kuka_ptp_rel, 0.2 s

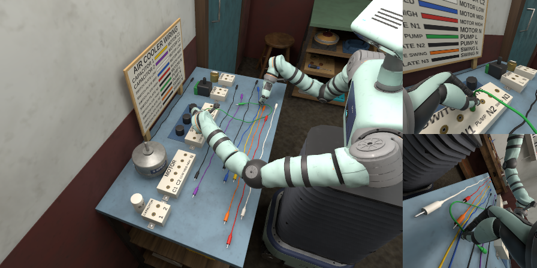R joints 16 31 12 115 111 -121 -35, 425 -276 781, 28 1 -96, -2 100 0, 0, tips 13 34 105, 15 42 105, 6 37 53. L joints 68 21 -42 59 91 -48 38, 648 -58 829, -20 -70 -68, -96 29 -1, 0, tips 15 -32 105, 14 -45 106, 5 -38 53. Torso joints 178. Base. Camera 361 707 1581, 25 -63 -74, -94 -35 -2

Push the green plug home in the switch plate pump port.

R: PTP_REL {A1 -0.07, A2 0.60, A3 -0.01, A4 0.69, A5 0.56, A6 0.10, A7 0.70}
R: GRIP(7.1)
R: SET_thumb({thumb_x -0.8, thumb_y -16.4, thumb_z 2.4})
R: SET_index({index_x -2.2, index_y 17.9, index_z 2.9})
R: SET_middle({middle_x 0.0, middle_y -0.7, middle_z 3.6})
L: PTP_REL {A1 0.66, A2 1.43, A3 -1.27, A4 1.90, A5 0.23, A6 0.07, A7 2.12}
L: GRIP(7.0)
L: SET_thumb({thumb_x -1.2, thumb_y 15.5, thumb_z 2.0})
L: SET_index({index_x -2.6, index_y -17.5, index_z 3.0})
L: SET_middle({middle_x 0.0, middle_y 2.1, middle_z 4.5})
